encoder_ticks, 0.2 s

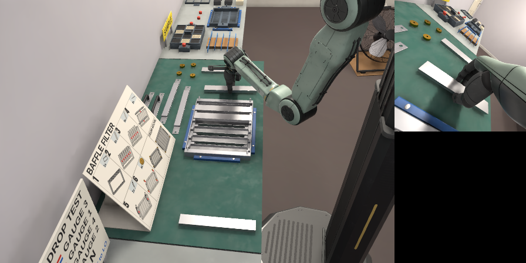R joints 40 10 93 -24 -74 41, 465 -403 22, 1 0 -100, 17 -99 0, 31, tips 20 31 148, 30 81 150, 8 81 149, -13 49 72. Torso joints 711. Base. Camera 194 909 976, 24 -70 -67, -96 -27 -6
2499,2157,3111,1776,1202,2517,31,20,31,148,30,81,150,8,81,149,-13,49,72,711,0,0,2048

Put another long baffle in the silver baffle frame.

2490,2155,3166,1777,1152,2504,16,21,48,144,29,72,148,7,71,146,-13,50,69,712,0,0,2048
